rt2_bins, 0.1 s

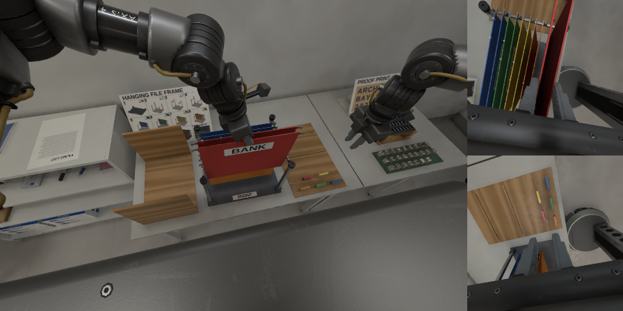R 385 -492 344, 0 0 -100, -100 1 0, 24. L 423 -122 425, -1 -34 -94, -100 2 0, 24. Base. Head -12 59. Camera 117 -13 858, 50 -11 -86, -21 -98 0

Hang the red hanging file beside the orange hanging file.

0 128 128 128 128 128 128 199 128 128 109 128 128 128 255 128 128 128 128 128
